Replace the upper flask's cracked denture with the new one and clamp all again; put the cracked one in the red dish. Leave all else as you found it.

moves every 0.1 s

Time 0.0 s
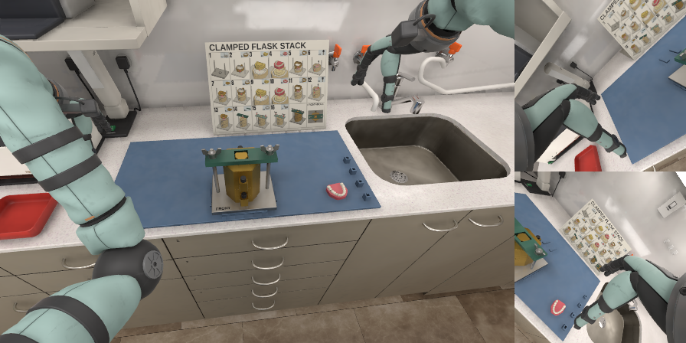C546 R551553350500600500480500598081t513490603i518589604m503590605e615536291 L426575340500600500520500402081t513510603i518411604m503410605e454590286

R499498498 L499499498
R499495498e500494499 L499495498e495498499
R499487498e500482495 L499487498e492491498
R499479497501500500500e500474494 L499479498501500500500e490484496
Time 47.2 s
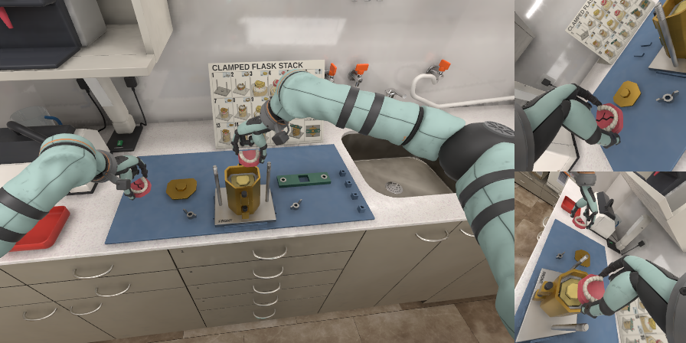C544 R493596362499600500411499545036t512507605i513571606m505538553e580558319 L424614353500600505491505401039t512496605i513427606m505463554e387588264

R487524498 L453518492500485500500
R497524499 L452515492501485500500
R501518499 L452513491501485501500
R502510498 L451511491501485501500
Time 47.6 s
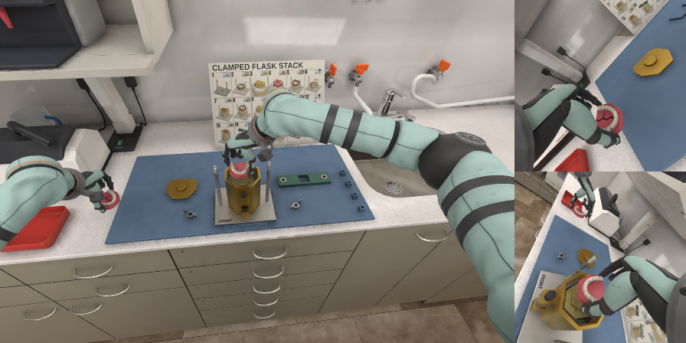C544 R490606362499600501411499546036t512507605i513571606m505538553e577564319 L402622349499600506514506401039t512496605i513427606m505463554e382590254

L450509492501485501500
L449508491500486501500
L449507491500486500500
L449507492501485500500
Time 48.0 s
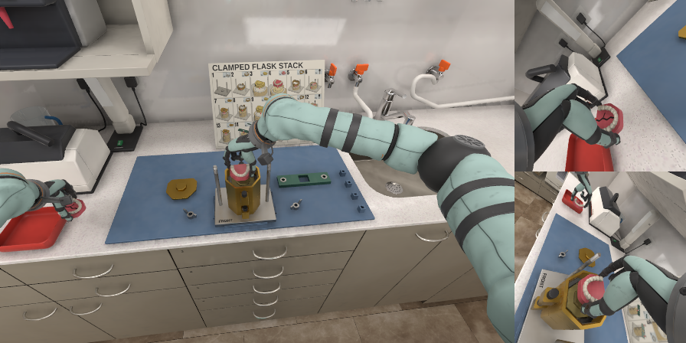C544 R490607362499600501411498546036t512507605i513571606m505538553e577564319 L379626346498600506536506407039t512496605i513427606m505463554e379589248

L451507492501486501500
L452506492501486501500
L456506492501487501500
Rt502515499i500486499 L467504494500490501500
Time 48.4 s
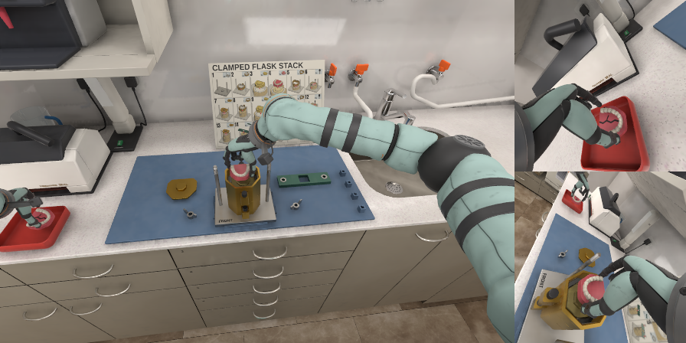C544 R490607362499600501411498546036t512507605i513571606m505538553e577564319 L357630343496600506555507417038t512496605i513427606m505463554e377588246

L479502496500494501500m500501503
L491500498500497501500t501500500m500500505
L499498499m500500505
Li500499500m500500505
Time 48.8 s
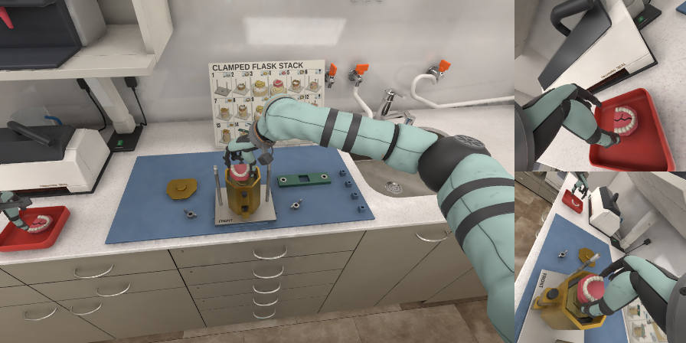C544 R490607362499600501411498546036t513507605i512571606m505538553e578564319 L351631342496600506560507420038t513495605i513427606m505463558e377587247

R501498499 Lm500500504
hold
L501498499
R502499499 L502498499m500500501
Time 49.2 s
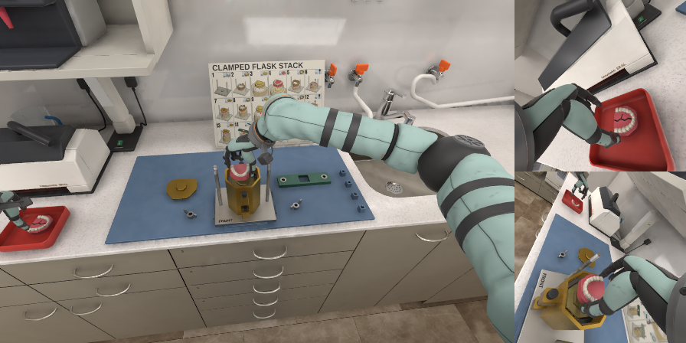C544 R490607362499600501411498546036t513507605i512571606m505538553e577564319 L351631342495600506560507420038t513495605i513426606m505463562e377587247

R503499500 L503498500
hold
hold
hold
R502503499 L502502498
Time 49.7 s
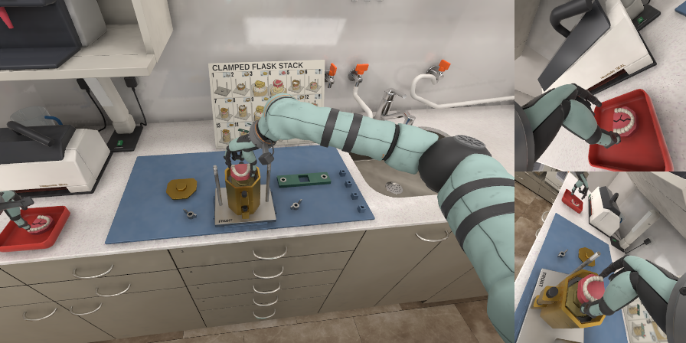C544 R490607362499600501411498546036t513507605i512571606m505538553e578564319 L352631342495600506560507420038t513496605i513426606m505464562e377587247

R504508499t500515499 L502508497
R503510499 L502512498
R502508499 L501513498
R501506499 L501513498
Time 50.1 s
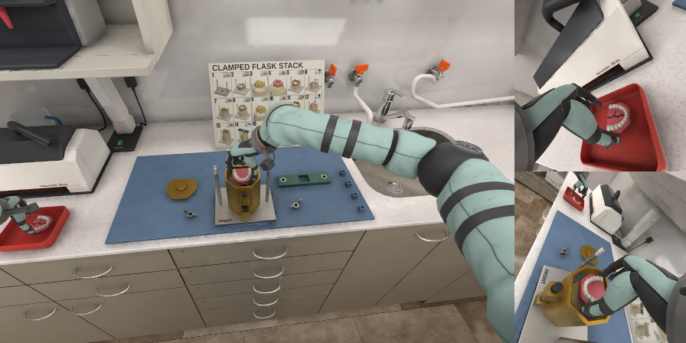C544 R491611362499600501411498546036t513507605i512571606m505538553e578567319 L352637342495600506560507420038t513496605i513426606m505464562e379590247

R501506499 L502512499
R501505499 L501508499
R501504499 L501504499
hold
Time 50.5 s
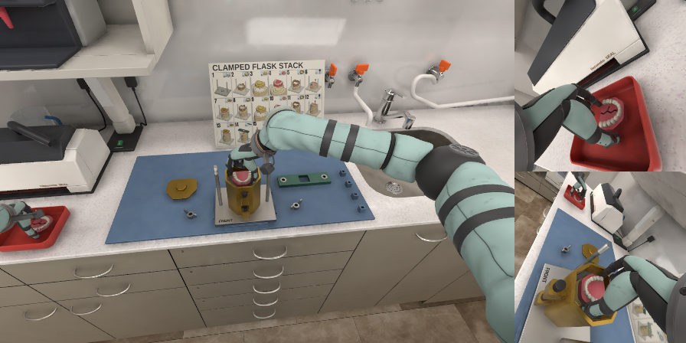C544 R491614363499600501411498546035t513507605i512571606m505538553e578568318 L352641342495600506560507420038t513496605i513426606m505464562e380591247

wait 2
Rt500511499i501489499 Lt500503500i500497500
Rt500504500i500496500
Rt500499500i500501500 Lt500502500
Rt500499500i500501500
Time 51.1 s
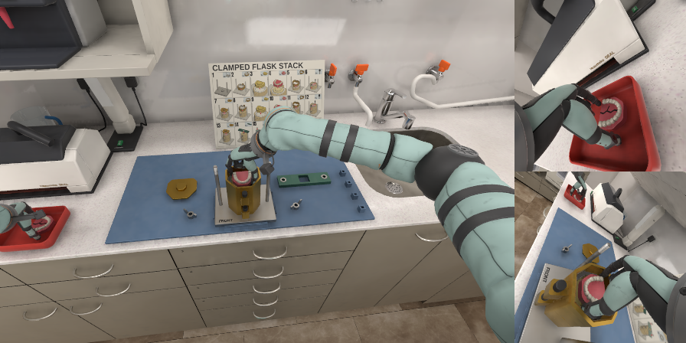C544 R491614363499600501411499546036t513506605i512572605m505538553e578568319 L352642342495600506560507420042t513498605i513423606m505464562e380592247

Rt500498500i500502500
hold
L501497499
R502499499t500497500i500502500 L501488499
R501498499 L502478500
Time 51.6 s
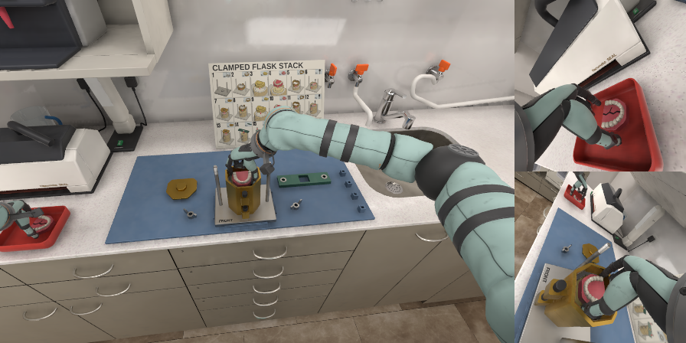C544 R491614363499600501411499546037t513506605i512573606m505538553e578568319 L352638342495600506560507420042t513498605i513423606m505464562e380591247

R501497499i500502500 L508471502500501500500
R501496499t500497500 L517470506500503499500
R502496499t500497500 L532481511500505499500
R502496499i500502500e499495501 L544492516499507500500
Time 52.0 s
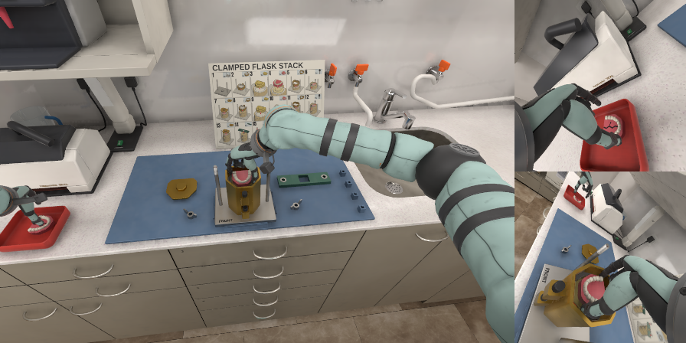C544 R491613363499600501411498546038t512505605i512574606m505538553e578568319 L360630345496600506556507418042t513498605i513423606m505464562e379589248

R501496499t500498500m500499509 L549497518499508500500
Rt501505500i501496500 L550499518499508499500
R501497499t501512500i501489500m500499505 L550499518499508499500
R501496499t501517499i501484499m500500498 L549499518499508500500
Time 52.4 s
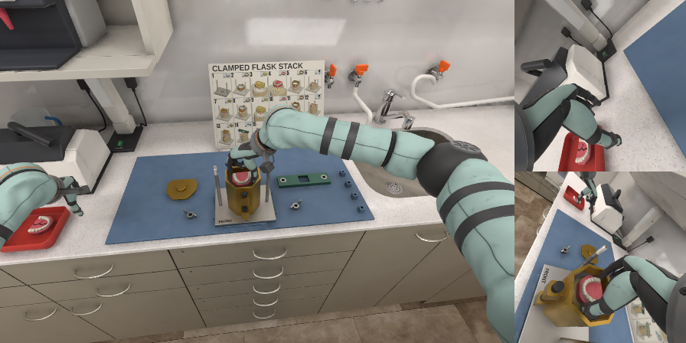C544 R491613363499600501411498546035t513507605i513571606m505537561e578567319 L381630353497600505546505411042t513498605i513423606m505464562e385592256

R501495499t501512499i501491499m500500497 L548499519499509500500
R501494499t500503499i500499499m500500497 L549499519499509499500
R501493499t500496500i500507500m500500497 L549500518499508499500
R500490499m500500499 L549500518499508499500
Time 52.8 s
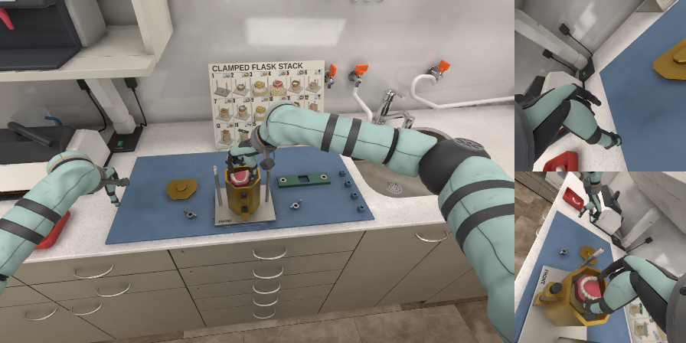C544 R491610363499600501411498546030t513510605i513569605m505537556e578565319 L406631363498600503532503405042t513498605i513423606m505464562e394594266

R500486499i499504500m500500505 L549499518499508499500
R501486499t500495500i500504500 L549498518500508499500
R501490498m500500505 L549499518500509500500
L548499517499509500500
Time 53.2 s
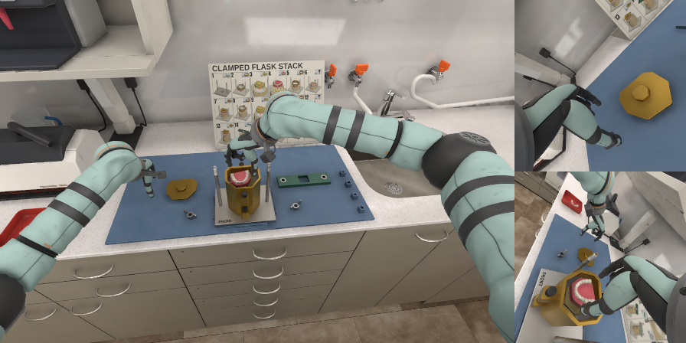C544 R491606362499600501411498546037t513505605i513574606m505537561e578563319 L425631370499600502521502402042t513498605i513423606m505464562e405593276

L545501516499508499500
R500499499 L540503515500506499500
L526508509500504500500
L511512503
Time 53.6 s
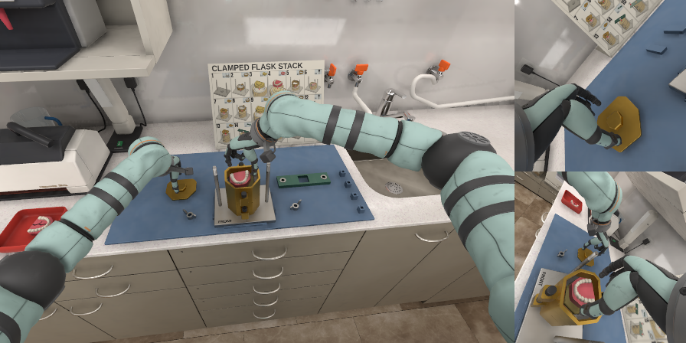C544 R491606362499600501411498546039t513504605i513575606m505537562e578563319 L442634377500600500512500401042t513498605i513423606m505464562e417591284

L503508499
L500501498
hold
hold
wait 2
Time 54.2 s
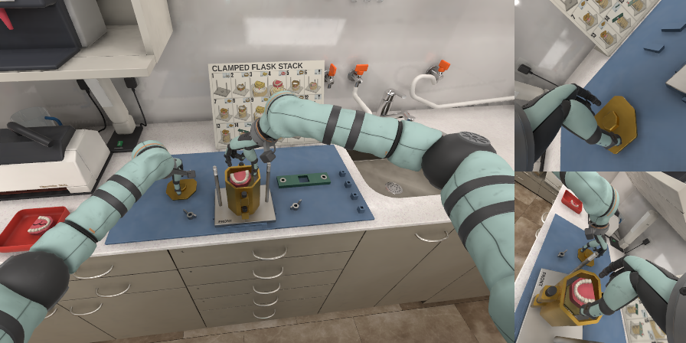C544 R491606362499600501411498546039t513504605i513575606m505537562e578563319 L442636377500600500512500401042t513498605i513423606m505464562e418592284

L499499498
R499499498
hold
L499498499
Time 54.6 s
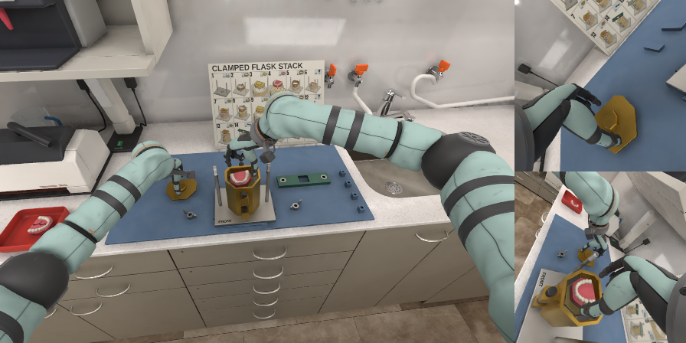C544 R491606362499600501411498546039t513504605i513575606m505537562e578563319 L442636377500600500512500401042t513498605i513423606m505464562e418592284

R500498499
hold
R501498498t500503500i500496500
R502498497
R502499497i500496500
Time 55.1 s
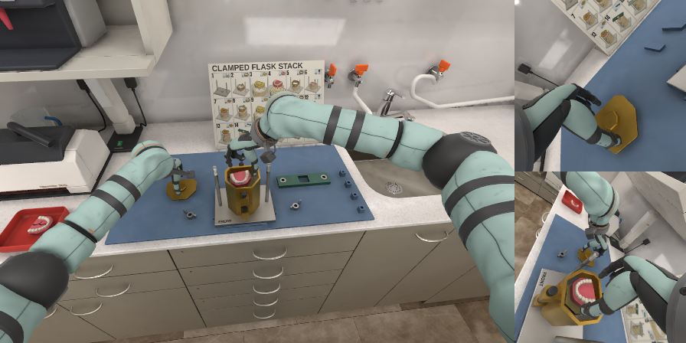C544 R491606362499600501411498546037t513505605i513573606m505537562e578563319 L442636377500600500512500401042t513498605i513423606m505464562e418592284

Rt500503500i500496500
R501498498i500496500
Rt500503500i500496500
Rt500503500i500495500
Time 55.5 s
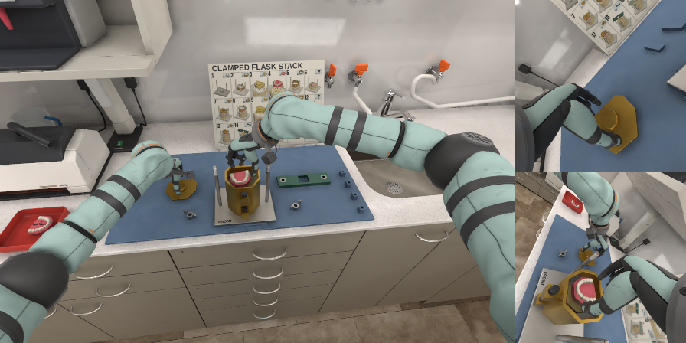C544 R491606362499600501411498546031t513509605i513568606m505537562e579563319 L442636377500600500512500401042t513498605i513423606m505464562e418592284

Rt500503500i500495500
Rt500504500i500495500
Rt500504500i500494500
Rt500504500i500494500
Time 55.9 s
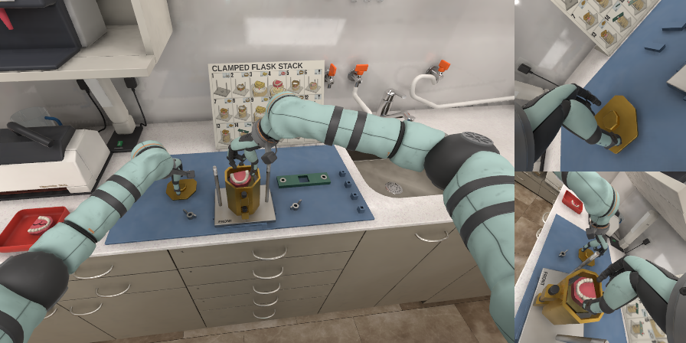C544 R491606362499600501411498546024t513512605i513562606m505537562e579563319 L442636377500600500512500401042t513498605i513423606m505464562e418592284

Rt500504500i500494500
Rt500505500i500494500
Rt500505500i500494500
Rt499505500i500494500
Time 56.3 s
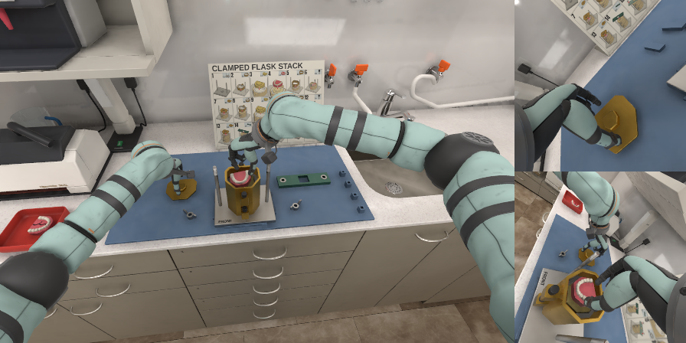C544 R491606362499600501411498546017t513517605i513556606m505537562e579563319 L442636377500600500512500401042t513498605i513423606m505464562e418592284

Rt499506500i500494500
Rt499506500i500493500
Rt500506500i501493500
Rt500506499i501493499
